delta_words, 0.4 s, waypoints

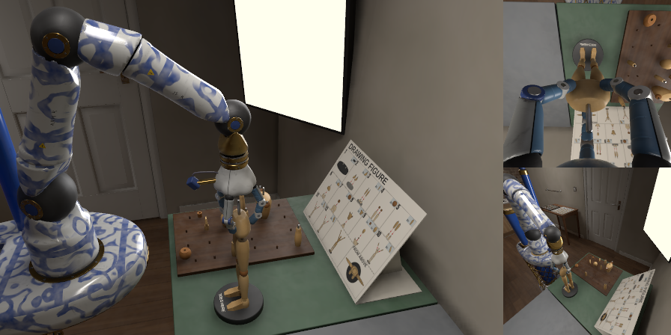R -44 554 739, 0 100 0, 29 0 96, 45, tips 0 -28 145, 25 16 146, -30 17 146. Base. Camera 828, -1 49 87, 100 2 0

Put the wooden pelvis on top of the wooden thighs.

R left 1 down 6 close 15t499509497i484498495m524489489 B500500500
